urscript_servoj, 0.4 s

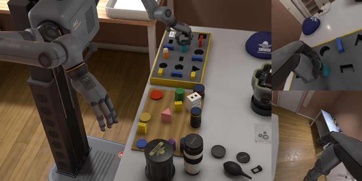R joints 63 138 -55 109 -73 65 -152, 421 -477 600, -1 0 -100, 87 -50 -1, 96, tips 17 -13 122, 29 106 123, 6 107 125, -18 107 121. L joints 7 93 -71 94 -16 -20 135, 398 548 107, 0 0 -100, -87 -50 0, 27, tips 16 -23 123, 25 -67 125, 6 -67 125, -13 -42 57. Torso joints 759. Base. Camera 895 -1243 1517, -30 66 -69, 93 35 -7
servoj([1.0943, 2.4082, -0.9546, 1.9036, -1.2680, 1.1303, -2.6548]) # right
rq_move(0) # right
set_thumb([0.017, -0.013, 0.122]) # right
set_index([0.029, 0.106, 0.123]) # right
set_middle([0.006, 0.107, 0.125]) # right
set_ring([-0.018, 0.107, 0.121]) # right
servoj([0.1273, 1.6217, -1.2342, 1.6356, -0.2848, -0.3536, 2.3558]) # left
rq_move(183) # left
set_thumb([0.016, -0.023, 0.123]) # left
set_index([0.025, -0.067, 0.125]) # left
set_middle([0.006, -0.067, 0.125]) # left
set_ring([-0.013, -0.042, 0.057]) # left
set_torso([0.759])
set_base([0.000, 0.000, 0.0000])

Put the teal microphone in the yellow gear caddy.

servoj([1.0946, 2.4085, -0.9559, 1.9034, -1.2678, 1.1295, -2.6555]) # right
servoj([0.1185, 1.5889, -1.2268, 1.6048, -0.2995, -0.3535, 2.3577]) # left
rq_move(221) # left
set_thumb([0.018, -0.039, 0.120]) # left
set_index([0.024, -0.058, 0.123]) # left
set_middle([0.006, -0.059, 0.122]) # left
set_ring([-0.013, -0.042, 0.056]) # left
set_base([0.000, 0.000, 0.0003])
